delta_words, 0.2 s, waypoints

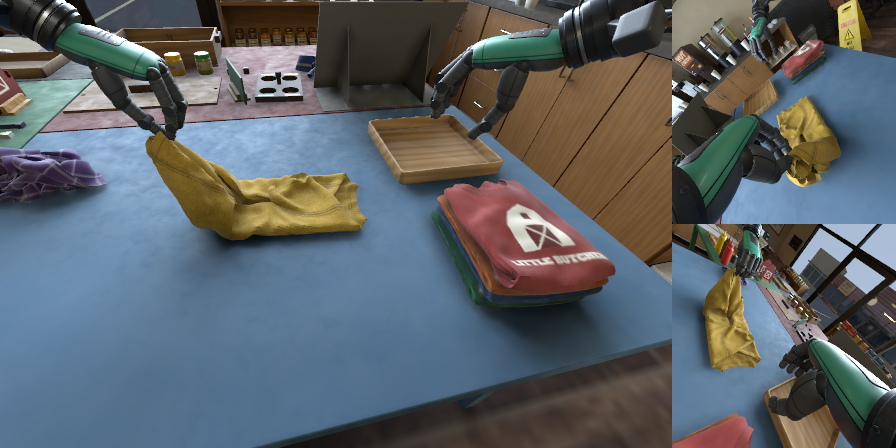R 184 182 404, -20 97 16, -78 -26 57, 46, tips 15 17 125, 21 77 126, 4 77 126, -13 77 122, -28 79 109. L -252 207 395, 10 99 0, -98 10 -19, 0, tips 15 -43 122, 21 -57 125, 4 -55 124, -13 -52 121, -28 -54 109. Base. Head -6 30. Camera 377, 2 71 70, 100 -3 0

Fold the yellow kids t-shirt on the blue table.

R right 0 close 1t500500500i500499500m500500500r500500500l500500500 L left 22 down 17 near 4 tipright 1t502491496i499509497m500502499r500500500l500500500 B500500500
